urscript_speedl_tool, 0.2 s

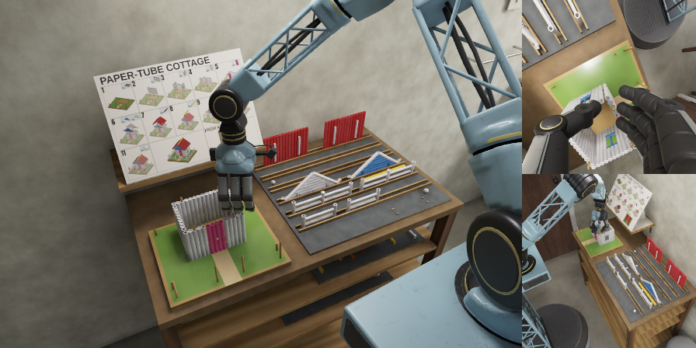R -78 688 772, 3 99 -11, -10 -11 -99, 24, tips 0 -25 175, 30 24 178, 0 23 178, -30 24 178. Base. Camera 870, -2 62 79, 100 3 0

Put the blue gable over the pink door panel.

speedl(in_tool([0.095, -0.055, -0.042, 0.02, -0.02, 0.70]), a=5)
rq_move(213)
set_thumb([0.000, -0.005, 0.001])
set_index([0.000, 0.000, 0.000])
set_middle([0.000, 0.000, 0.000])
set_ring([0.000, 0.000, 0.000])
set_base([0.000, 0.000, 0.00])
